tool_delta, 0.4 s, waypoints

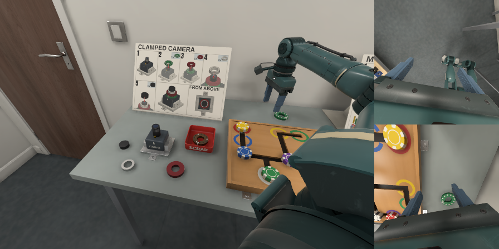R 339 342 572, 0 100 -1, -9 1 100, 72. L -495 209 -55, 0 100 0, 79 0 61, 110. Base. Head -37 38. Camera 1281, 0 62 79, 100 0 0

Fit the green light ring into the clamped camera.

R431523525499499529500 L500500500 B500500500 E501500
